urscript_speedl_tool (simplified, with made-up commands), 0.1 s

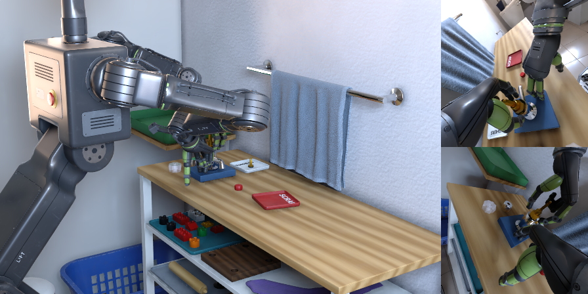R -78 647 1939, 2 100 7, 40 -7 91, 92, tips 15 -7 124, 24 101 125, 6 100 125, -10 40 66, -21 39 60. L -33 578 2039, 0 100 1, -72 -1 70, 40, tips 15 -19 124, 24 -74 125, 6 -74 125, -10 -40 66, -21 -39 59. Base. Camera 681, 0 28 96, 100 0 0

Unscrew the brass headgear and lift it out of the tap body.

right: speedl(in_tool([0.000, 0.000, 0.000, 0.00, 0.00, 0.00]), a=5)
right: rq_move(15)
right: set_thumb([0.000, 0.000, 0.000])
right: set_index([0.000, 0.000, 0.000])
right: set_middle([0.000, 0.000, 0.000])
right: set_ring([0.000, 0.000, 0.000])
right: set_little([0.000, 0.000, 0.000])
left: speedl(in_tool([0.004, 0.012, 0.002, -0.04, -0.06, 1.82]), a=5)
left: rq_move(150)
left: set_thumb([0.000, 0.000, 0.000])
left: set_index([0.000, 0.000, 0.000])
left: set_middle([0.000, 0.000, 0.000])
left: set_ring([0.000, 0.000, 0.000])
left: set_little([0.000, 0.000, 0.000])
set_base([0.000, 0.000, 0.00])
